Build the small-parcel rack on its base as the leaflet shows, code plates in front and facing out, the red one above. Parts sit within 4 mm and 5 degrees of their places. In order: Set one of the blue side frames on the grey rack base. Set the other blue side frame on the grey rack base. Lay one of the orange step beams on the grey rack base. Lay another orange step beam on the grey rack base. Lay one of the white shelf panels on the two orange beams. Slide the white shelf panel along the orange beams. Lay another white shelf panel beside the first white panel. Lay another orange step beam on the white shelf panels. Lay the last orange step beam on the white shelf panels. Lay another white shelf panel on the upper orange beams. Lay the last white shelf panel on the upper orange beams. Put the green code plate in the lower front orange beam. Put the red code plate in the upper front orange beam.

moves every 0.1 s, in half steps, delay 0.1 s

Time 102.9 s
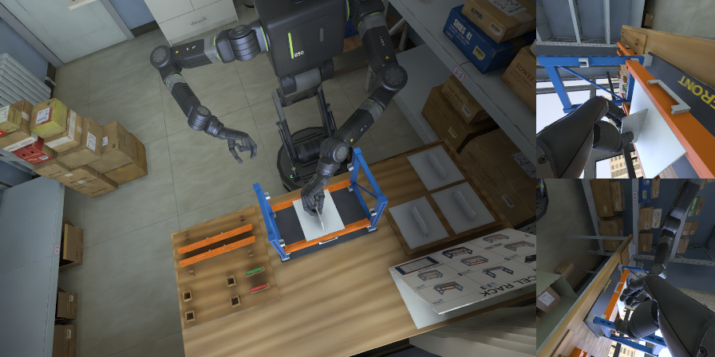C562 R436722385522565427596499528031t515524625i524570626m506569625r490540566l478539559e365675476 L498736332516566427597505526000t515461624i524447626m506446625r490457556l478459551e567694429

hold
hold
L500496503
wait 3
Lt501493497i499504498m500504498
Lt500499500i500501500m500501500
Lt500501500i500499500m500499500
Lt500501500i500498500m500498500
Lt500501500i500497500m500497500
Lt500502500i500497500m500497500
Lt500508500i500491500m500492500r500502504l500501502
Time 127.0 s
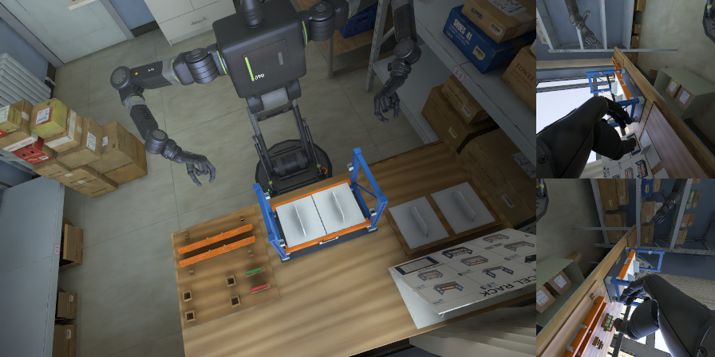C562 R394722362521564427596500528031t515524625i524570626m506569625r490540566l478539559e327675455 L568723412521564426596500528024t515473625i523434626m506434626r490460566l478461559e584667527

B511453498
B509462499
B506472500
B504483499
hold
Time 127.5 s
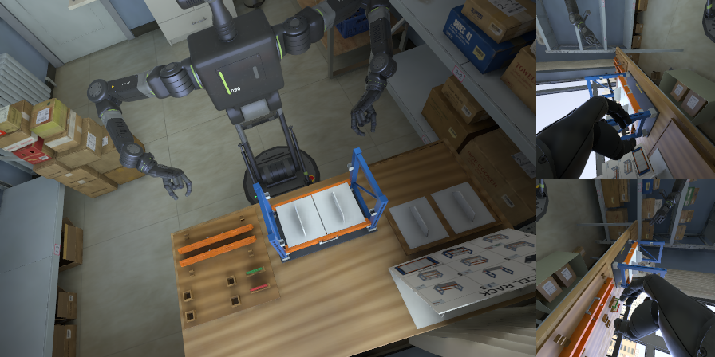C562 R374722352521565427596499527031t515524625i524570626m506569625r490540566l478539559e306675444 L548722401521564426596500528024t515473625i523434626m506434626r490460566l478461559e564667515

L506502500
hold
hold
hold
hold
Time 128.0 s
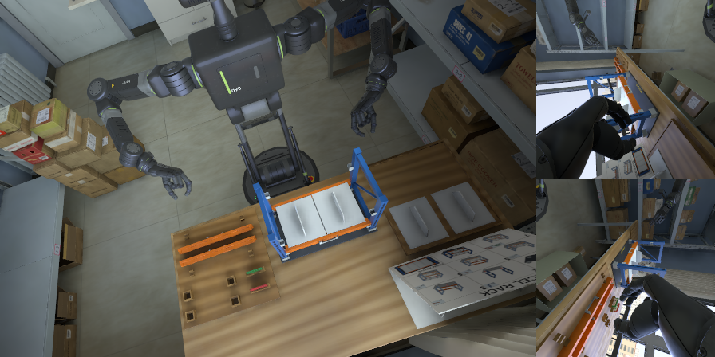C562 R375721352521564426596500527031t515524625i524570626m506569625r490540566l478539559e305675444 L548723401521564426596501527024t515473625i523434626m506434626r490460566l478461559e563667514

hold
hold
hold
hold
Re500484494
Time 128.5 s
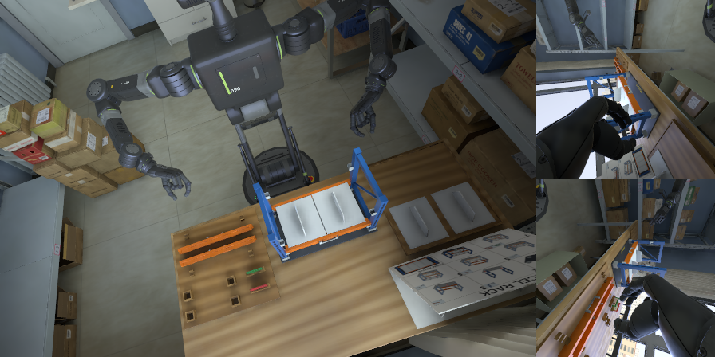C562 R375722352521564426596500527031t515524625i524570626m506569625r490540566l478539559e305675444 L548723401521564426596500527024t515473625i523434626m506434626r490460566l478461559e563667513

Re497466492
Re495458490
Re498460490 Le497500500
Re499462492
Re501466490
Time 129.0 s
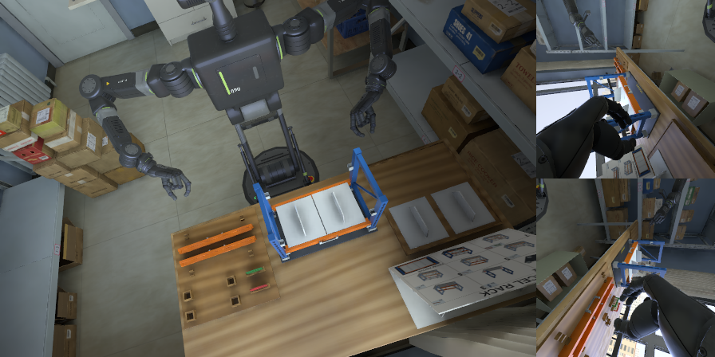C562 R374722352521564426596500527031t515524625i524570626m506569625r490540566l478539559e304668442 L548723401521564426596500527024t515473625i523434626m506434626r490460566l478461559e563667513

Re502468489
Re502466489
Re501470493
Re502472491
Re504472490
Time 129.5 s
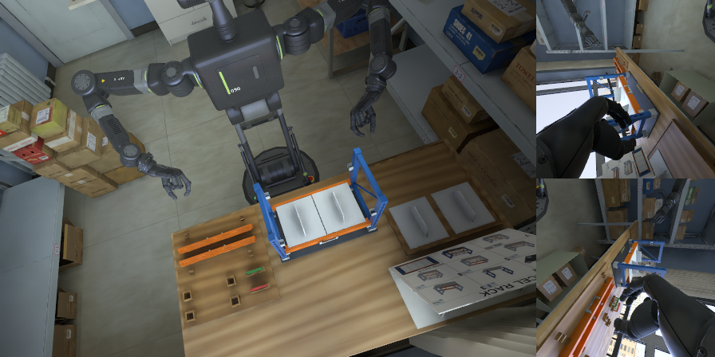C562 R374722352521564426596500527031t515524625i524570626m506569625r490540566l478539559e304660439 L548723401521564426596500527024t515473625i523434626m506434626r490460566l478461559e563667513

Re504474490
hold
hold
hold
R502502494503494500500
R505506488506488502500
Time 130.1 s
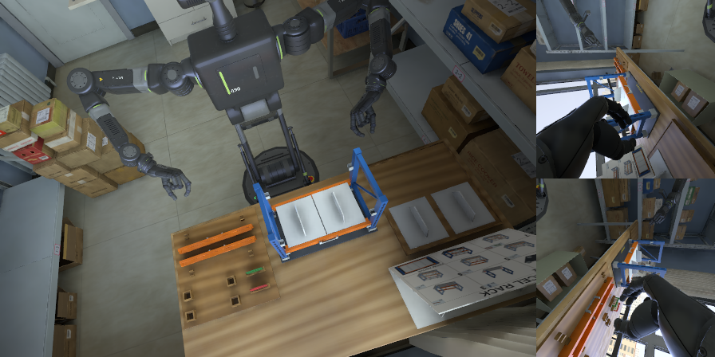C562 R375722352521564426596500527031t515524625i524570626m506569625r490540566l478539559e305655437 L548723401521564426596500527024t515473625i523434626m506434626r490460566l478461559e563667513

R510510480512480505500e500522460
R514514472516470509500
R519516463521458513500
R522522460525452517500
R525524456527450518500
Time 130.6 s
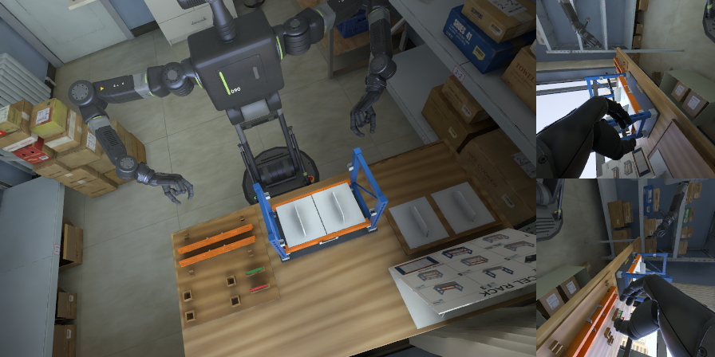C562 R378725347532573440588501547031t515524625i524570626m506569625r490540566l478539559e306662424 L548723401521564426596500527024t515473625i523434626m506434626r490460566l478461559e563667513

R527524454524448521500
R528524456520448523500
R528524456520446526500e576546380
R530524457519446527500
R531524455515446529500
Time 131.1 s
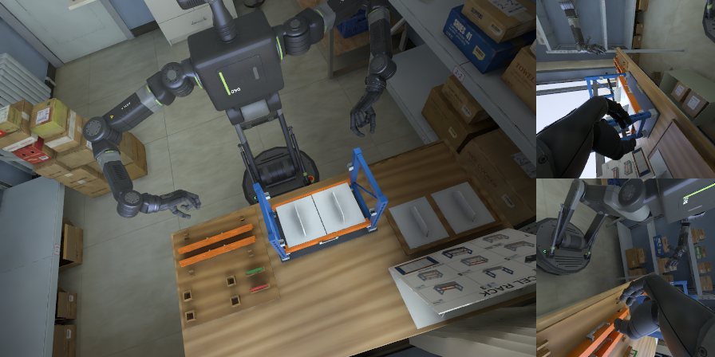C562 R384732338538589473558500582031t516524625i524570626m506569625r490540566l478539559e318677394 L548723401521564426596500527024t515473625i523434626m506434626r490460566l478461559e562667514

R533528457510446530500
R533526460508448531500
R531526461505448531500
R531526461502446531500
R532528464499448531500
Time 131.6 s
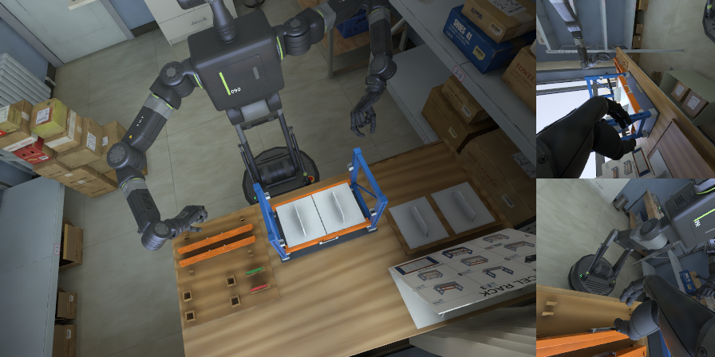C562 R391739328521598497514500599031t516524625i524570626m506569625r490540566l478539559e345682370 L548723400521564426596500527024t515473625i523434626m506434626r490460566l478461559e562667514

R529530467498452530500
R521528473497460524500e588498476
R514524481495470517500e563496483
R508520488496482510500
R502518494
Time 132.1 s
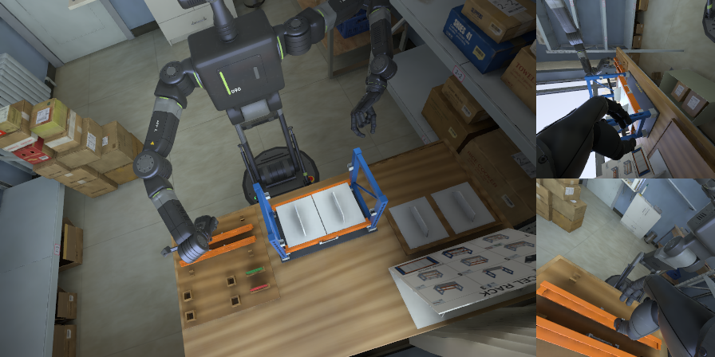C562 R397746321499600500477499597031t515524625i524570626m506569625r490540566l478539559e369682360 L548723400521564426596500527024t515473625i523434626m506434626r490460566l478461559e562666514

R498510499499496502500
R497504500
hold
hold
hold
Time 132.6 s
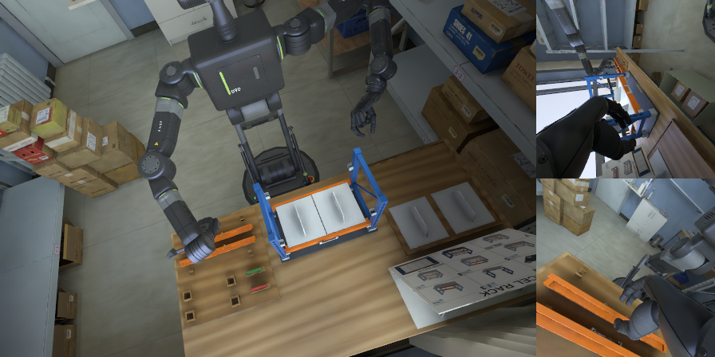C562 R397748320496600499473500596031t516524625i524570626m506569625r490540566l478539559e372683360 L548723400521564426596501527024t515473625i523434626m506434626r490460566l478461559e562667514

R501508496
R502520491
R504534490500498497500
R501538490
R500532494
R498522499 L497498500
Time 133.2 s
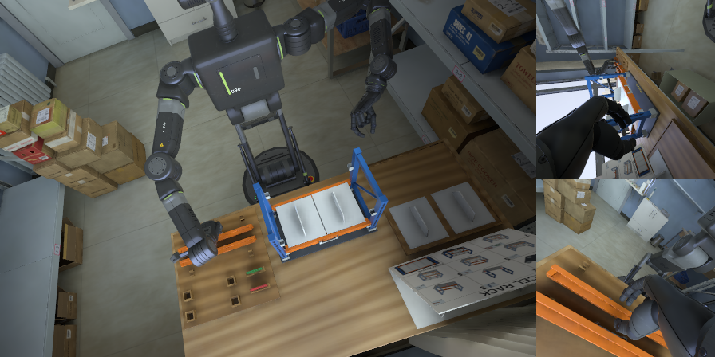C562 R398754318498600499472500596031t515524625i524570626m506569625r490540566l478539559e377686360 L548723400521564426596501527024t515473625i523434626m506434626r490460566l478461559e562667514

hold
hold
hold
Rt499505499i500495499m500498500
Rt499507499i500493499m500496500
Rt500506500i500494500
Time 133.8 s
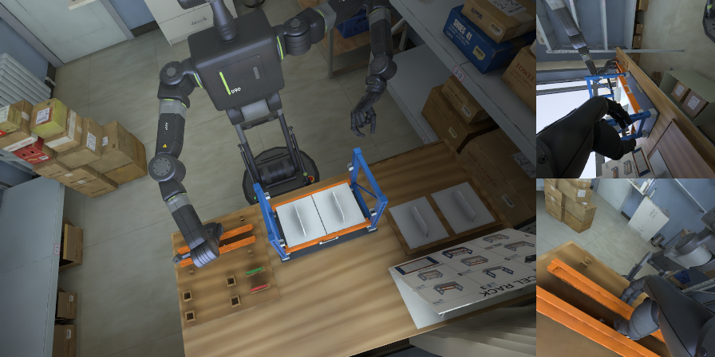C562 R398757318498600499472500596029t515525625i524569626m506569625r490540566l478539559e379688360 L548723400521564426596501527024t515473625i523434626m506434626r490460566l478461559e562667514

Rt500504500i500496500m500496500
Rt500499500i500501500m500496500
Rm500496501
Rt500503500i500498500m500501500
Rt501508498i499495499m500499498r500500499l501501499
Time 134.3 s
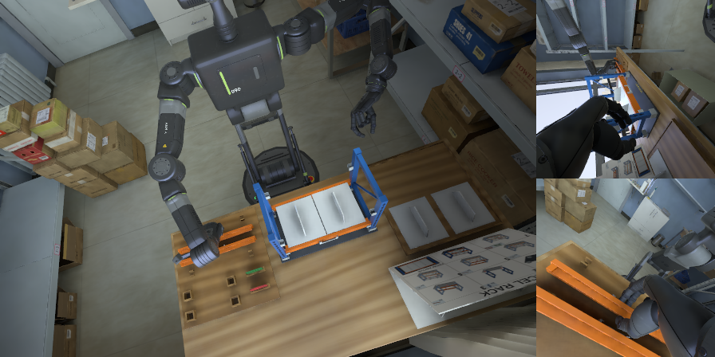C562 R398757318498600499472500596021t515528624i524565625m506564626r490540566l478539559e379687360 L548723400521564426596501527024t515473625i523434626m506434626r490460566l478461559e562667514

Rt501512497i499493498m500496497r500500497l501500497
Rt501511497i499493498m500494498l501500497
Rr500500497l501500497
R499496502r500500497
R500490500r500500497l500500498
